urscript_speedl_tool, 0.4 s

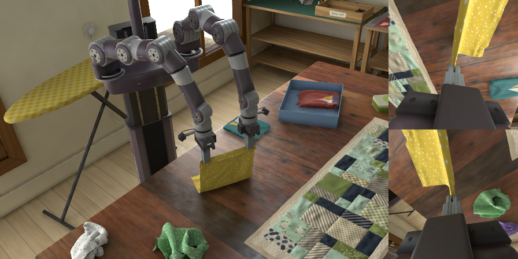R -36 990 1234, 0 100 0, 37 0 -93, 3. L 149 991 1310, 0 100 -1, -38 1 93, 3. Base. Camera 1214, -5 56 83, 100 9 0

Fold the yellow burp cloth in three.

speedl(in_tool([0.001, 0.024, 0.020, 0.00, 0.00, 0.00]), a=5) # right
rq_move(240) # right
speedl(in_tool([-0.001, -0.024, 0.019, 0.00, 0.00, 0.00]), a=5) # left
rq_move(240) # left
set_base([0.000, 0.000, 0.000])
